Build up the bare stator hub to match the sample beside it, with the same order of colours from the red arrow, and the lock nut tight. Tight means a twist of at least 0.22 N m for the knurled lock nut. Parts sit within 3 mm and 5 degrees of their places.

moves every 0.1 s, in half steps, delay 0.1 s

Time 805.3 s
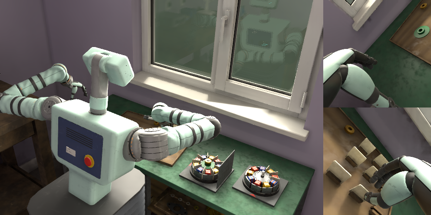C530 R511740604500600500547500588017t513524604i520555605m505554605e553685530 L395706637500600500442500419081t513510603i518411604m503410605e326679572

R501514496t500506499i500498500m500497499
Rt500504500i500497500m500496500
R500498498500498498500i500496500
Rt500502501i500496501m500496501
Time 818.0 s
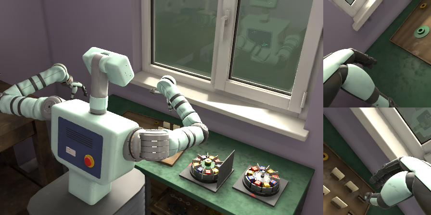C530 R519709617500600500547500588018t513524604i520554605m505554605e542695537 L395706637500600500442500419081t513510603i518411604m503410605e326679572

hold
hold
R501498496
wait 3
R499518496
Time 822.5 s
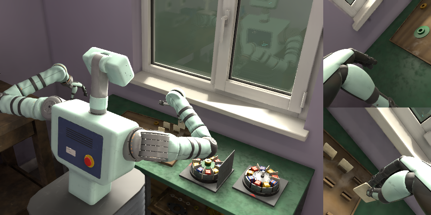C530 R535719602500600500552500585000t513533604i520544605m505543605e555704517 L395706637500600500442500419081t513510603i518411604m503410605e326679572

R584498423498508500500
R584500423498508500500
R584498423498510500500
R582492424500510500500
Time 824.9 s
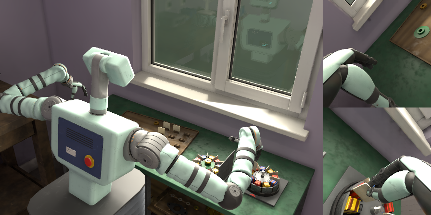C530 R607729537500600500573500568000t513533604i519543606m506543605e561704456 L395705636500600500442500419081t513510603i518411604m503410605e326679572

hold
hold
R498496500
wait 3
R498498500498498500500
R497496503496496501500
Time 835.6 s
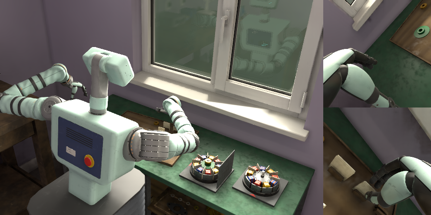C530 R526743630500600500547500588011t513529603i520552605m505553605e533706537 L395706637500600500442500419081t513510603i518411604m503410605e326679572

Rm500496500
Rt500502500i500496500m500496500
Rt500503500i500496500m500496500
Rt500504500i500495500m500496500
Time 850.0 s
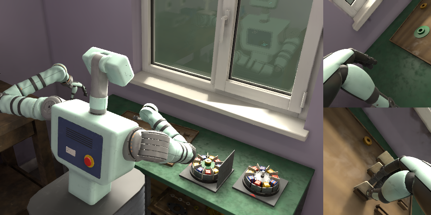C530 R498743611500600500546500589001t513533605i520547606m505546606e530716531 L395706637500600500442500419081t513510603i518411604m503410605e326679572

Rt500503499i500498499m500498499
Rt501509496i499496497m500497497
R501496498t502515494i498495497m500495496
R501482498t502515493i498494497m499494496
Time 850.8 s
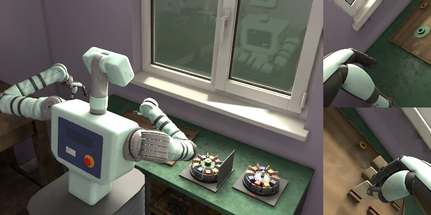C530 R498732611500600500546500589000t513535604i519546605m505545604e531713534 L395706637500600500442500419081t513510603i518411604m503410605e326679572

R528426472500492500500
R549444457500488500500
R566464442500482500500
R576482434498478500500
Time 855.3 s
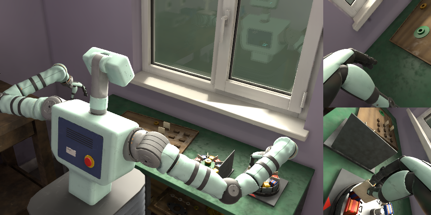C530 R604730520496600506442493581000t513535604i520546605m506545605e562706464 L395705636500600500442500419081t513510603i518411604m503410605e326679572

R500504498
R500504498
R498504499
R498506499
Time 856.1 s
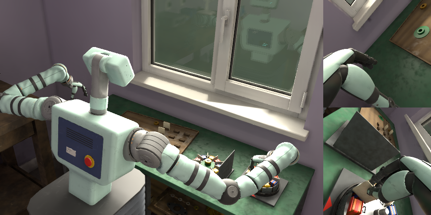C530 R604733519495600508441491580000t513535604i520546605m506545605e562708464 L395705636500600500442500419081t513510603i518411604m503410605e326679572

R498502499
R500502498
R500504498
R498506499
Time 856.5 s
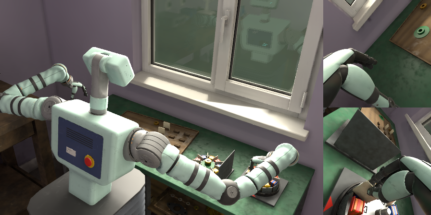C530 R604734520495600508441491580000t513535604i520546605m506545605e561708465 L395705636500600500442500419081t513510603i518411604m503410605e326679572

R498508499
R500508498
R500506500
R500506500
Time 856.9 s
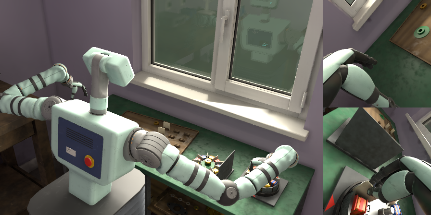C530 R604736519495600508441491580000t513535604i520546605m506545605e561709465 L395705636500600500442500419081t513510603i518411604m503410605e326679572

R498506499
R498506499
R500508498
R500508498
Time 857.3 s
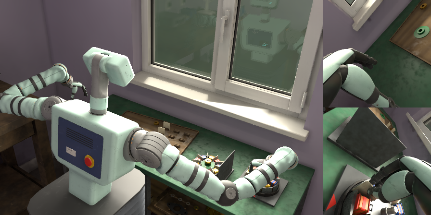C530 R604739520495600508441491580000t513535604i520546605m506545605e560710466 L395705636500600500442500419081t513510603i518411604m503410605e326679572

R500504500
hold
R498498499
hold
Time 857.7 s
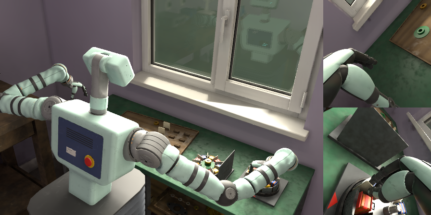C530 R605740520495600508441491580000t513535604i520546605m506545605e560711466 L395705636500600500442500419081t513510603i518411604m503410605e326679572

hold
R500496498500498500500t500507498i500497499m499496498
Rt500499500i500499500m500499500
Ri500501500m500501500
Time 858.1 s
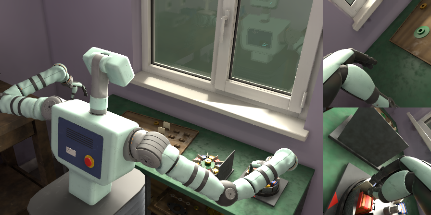C530 R605740520495600508441491580000t513534604i520546606m505545605e560710466 L395705636500600500442500419081t513510603i518411604m503410605e326679572

Rt500499500i500502500m500502500
R498498499t500498500i500503500m500502500
Rt500497500i500503500m500503500
Rt500496500i499503500m500503500
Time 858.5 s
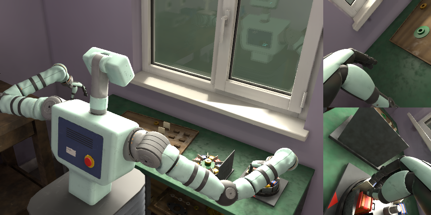C530 R604740520495600508441491580003t513532604i520548606m505547605e560711466 L395705636500600500442500419081t513510603i518411604m503410605e326679572

R498494500t500496500
R498478500t500496500
R500458498t500496500i500502500m500502500e508486498
R499436496t500496500i501504500m500505500
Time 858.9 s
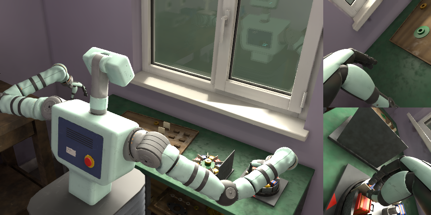C530 R604737520495600508441491580009t513529604i519551606m505550605e561709465 L395705636500600500442500419081t513510603i518411604m503410605e326679572

R498422499
R500416498t500497501
R500414498
R500414500
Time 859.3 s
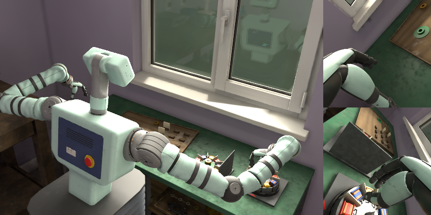C530 R604720520495600507441491580017t513525604i520554606m505555605e565699462 L395705636500600500442500419081t513510603i518411604m503410605e326679572

R498416500
R498416499e513452501
R497422497
R500450498
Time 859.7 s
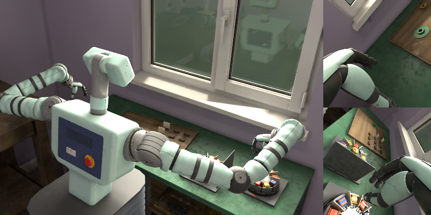C530 R604702520495600508441491580018t513524605i520555606m505555605e568687461 L395705636500600500442500419081t513510603i518411604m503410605e326679572

hold
hold
hold
R498498499
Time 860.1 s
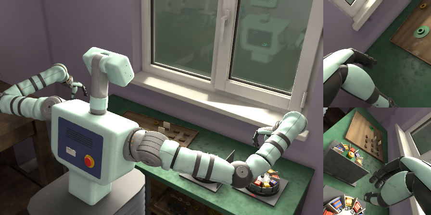C530 R604699520495600508441491580018t513524605i520555606m505555605e569686462 L395705636500600500442500419081t513510603i518411604m503410605e326679572

R493502506499504502500
R486514528489510507500
R475530558478516512500e505520546
R459540593469522516500e506530573
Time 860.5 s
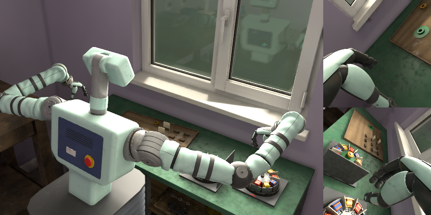C530 R602701524491600502445494583018t513524605i520555606m505555605e569688466 L395705636500600500442500419081t513510603i518411604m503410605e326679572

R437544627461530516500e503530594
R413538656455536509500e496524616
R386522679454542497500e486512635
R358508692461546485500e475500648
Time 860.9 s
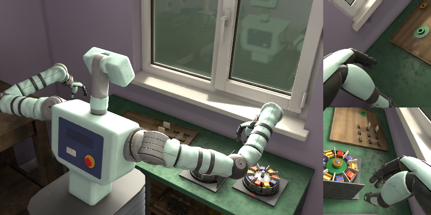C530 R587711553479594474466518592018t513524605i520555606m505555605e569692491 L395705637499600500442500419081t513510603i518411604m503410605e326679572

R338496693471554476500e460490652
R327484683486558470500e445478650
R319470669504556466500e430466639
R318460644520550466500e421460623
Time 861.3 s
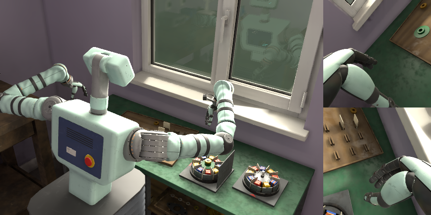C530 R552710594483591463509539592018t513524605i520555606m505555605e557686524 L395706637500600500442500419081t513510603i518411604m503410605e326679572

R323456618532544469500e420458602
R339458592537534476500e426460582
R368462564539524482500e434466560
R403470541532516488500e450474539
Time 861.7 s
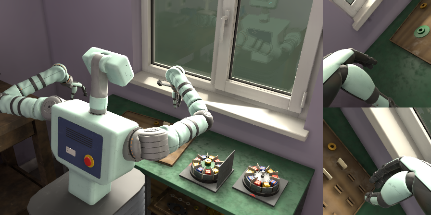C530 R516702619496599487542514590018t513524605i520555606m505555605e541677543 L394706637500600500442500419081t513510603i518411604m503410605e326679572

R441480521521508495500e468484522
R473490507
R494494500504500499500
hold
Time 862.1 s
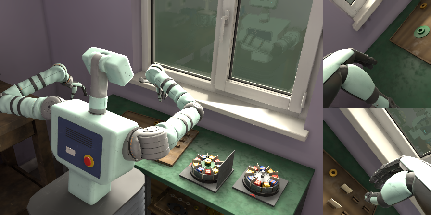C530 R505698625500600499548501588018t513524605i520555606m505555605e537675546 L395706637500600500442500419081t513510603i518411604m503410605e326679572

hold
R501496496
hold
R501506496
R501532496
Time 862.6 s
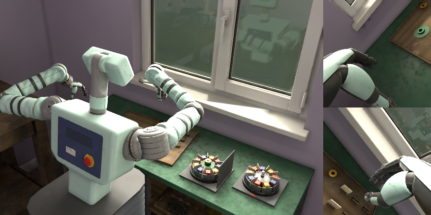C530 R505699624500600500548500588018t513524605i520555606m505555605e537675545 L395706637500600500442500419081t513510603i518411604m503410605e326679572

R501552496
R501560496
R499560496
R499558496
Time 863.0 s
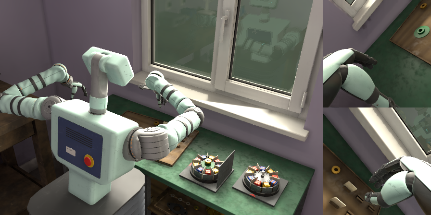C530 R505711624500600500548500588018t513524605i520555606m505555605e537683544 L395706637500600500442500419081t513510603i518411604m503410605e326679572

R501558496
R501560496500500502500
R501560498
R501558498
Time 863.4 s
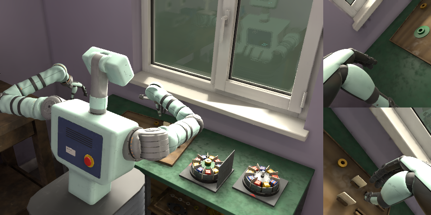C530 R505725624500600500548500588018t513524605i520555606m505555605e537691542 L395706637500600500442500419081t513510603i518411604m503410605e326679572

R501550496
R501524496
hold
hold
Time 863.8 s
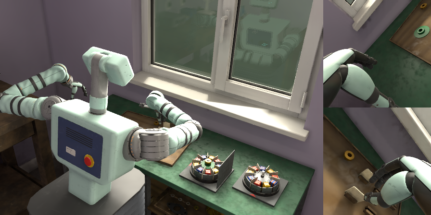C530 R505733624499600500548500588018t513524605i520555606m505555605e536694541 L395706637500600500442500419081t513510603i518411604m503410605e326679572

hold
hold
R501496496
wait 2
R501518498
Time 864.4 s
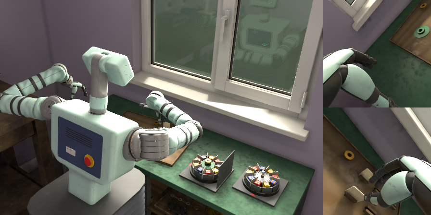C530 R505733624499600500548500588018t513524605i520555606m505555605e537694541 L395706637500600500442500419081t513510603i518411604m503410605e326679572

R501536498
R499538496
R500530498501500498500t500503500i500497500m500497500
R501522498t500505499i500497499m500498499
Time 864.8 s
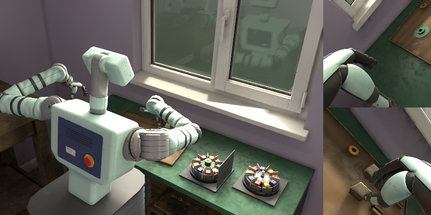C530 R505741624500600500548500588017t513524605i520554606m505554605e535698540 L395706637500600500442500419081t513510603i518411604m503410605e326679572

R501512496t501509498i499495499m500496499
R499504496t500505500i500495500m500496500
hold
Rt500502501i500496501m500496501
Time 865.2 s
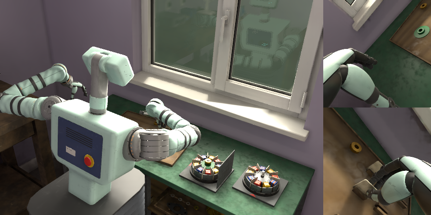C530 R505743624500600500548500588006t513531604i520549606m505550605e535699539 L395706637500600500442500419081t513510603i518411604m503410605e326679572

Rt500504500i500494500m500495500
Rt500505500i500494500m500495500
Rt500505500m500494500
Rt500505498i499496498m500499499
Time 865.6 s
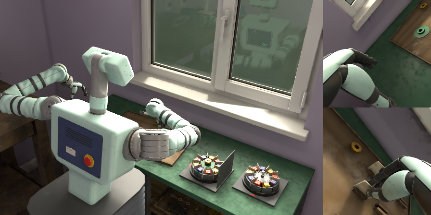C530 R505743624500600500548500588000t513532605i521545606m505545606e535699539 L395706637500600500442500419081t513510603i518411604m503410605e326679572

Rt501511495i498494497m500497497
R501494498t502516493i497492496m499495496
R501482498
R500464498i498491497m499494497
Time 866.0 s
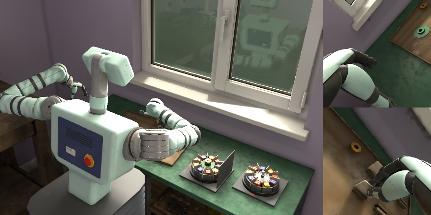C530 R506742624501600500548500588000t513534604i520545606m505545605e535699540 L395706637500600500442500419081t513510603i518411604m503410605e326679572

R499444496e509472510
R502428493
R515422484500504500500
R528426470499510502500
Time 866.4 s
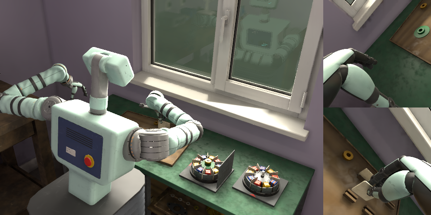C530 R507728623501600501549499587000t513534604i521544606m505545605e539692540 L395706637500600500442500419081t513510603i518411604m503410605e326679572

R544444452499516502500
R559462438500522500500
R568480427500526498500
R573494422498528499500
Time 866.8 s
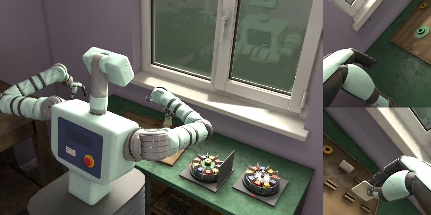C530 R518720610500600501561499579000t513534604i521544606m505545605e549690532 L395706637500600500442500419081t513510603i518411604m503410605e326679572

R575498421498528500500
R577500421498528500500
R577500419498528500500
R577498419498530500500
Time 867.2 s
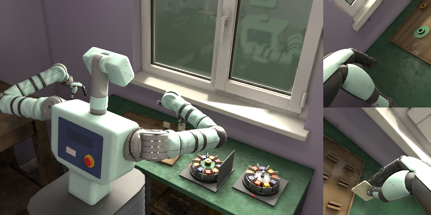C530 R535720594500600501576499565000t513534604i521544606m505545605e561688518 L395706637500600500442500419081t513510603i518411604m503410605e326679572

R577498419498530500500
R577498419498528499500
R577500419498528499500
R577496419498528500500
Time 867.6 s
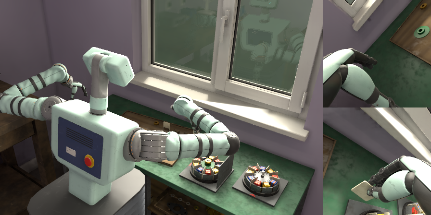C530 R551720576500600501588499547000t513534604i521544606m505545605e569684501 L395706637500600500442500419081t513510603i518411604m503410605e326679572

R573480422498528500500
R570464425498528500500
R568452427498526500500i497491496
R569450429498526500500
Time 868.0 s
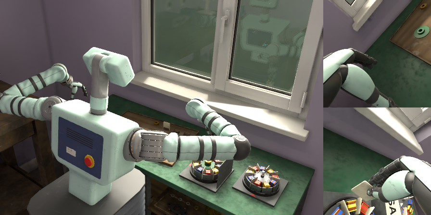C530 R567713560500600501596500529000t513534604i521544606m505545605e573674484 L395705637500600500442500419081t513510603i518411604m503410605e326679572

R570458427500526500500
R574472424500528500500
R575486421498528499500
R575494421498528499500
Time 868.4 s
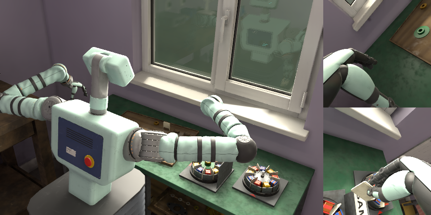C530 R583707544500600501600500509000t513534604i521544606m505545605e571665468 L395705636500600500442500419081t513510603i518411604m503410605e326679572

R575506421500528500500
R571520422500528500500
R568534425500526498500
R565542430500524498500
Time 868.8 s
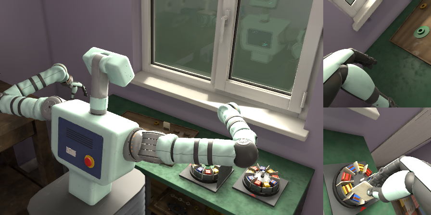C530 R597710530499600500600501490000t513534604i521544605m505545605e568661458 L395705636500600500442500419081t513510603i518411604m503410605e326679572

R558542436500522500500
R552540444500520500500
R542540454500516498500
R529540466500512498500
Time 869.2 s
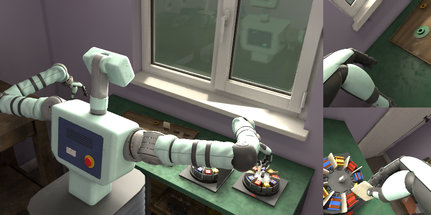C530 R610721516500600500596500474000t513534604i521544605m505546605e566660452 L395705636500600500442500419081t513510603i518411604m503410605e326679572

R514538482
R502534493
R500522498
hold
